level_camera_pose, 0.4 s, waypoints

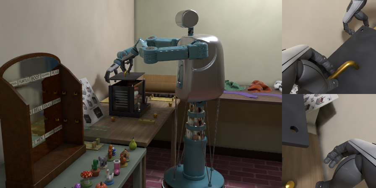R -226 451 2480, 0 100 0, -82 0 -57, 43, tips 15 18 124, 24 75 125, 6 76 125. L -99 342 2276, 0 100 -1, 97 -1 -23, 5, tips 15 -36 124, 24 -56 125, 6 -57 125. Base. Camera 644, 0 22 98, 100 0 0
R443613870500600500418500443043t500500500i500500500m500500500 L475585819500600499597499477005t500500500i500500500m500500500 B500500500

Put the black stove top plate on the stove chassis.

L476588823499600500596500471000t502481492i498510496m499510495
